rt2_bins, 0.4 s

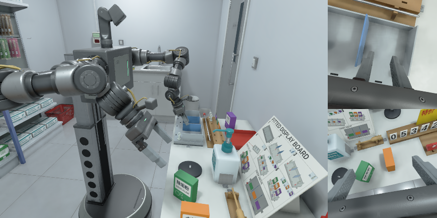R 473 -550 291, 70 0 -72, 0 -100 0, 110. L 517 55 93, 47 3 -88, 5 -100 0, 32. Base. Camera 544 -998 607, -15 91 -38, 99 17 1

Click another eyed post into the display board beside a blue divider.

0 128 128 128 128 128 128 0 166 190 128 128 128 128 180 128 128 128
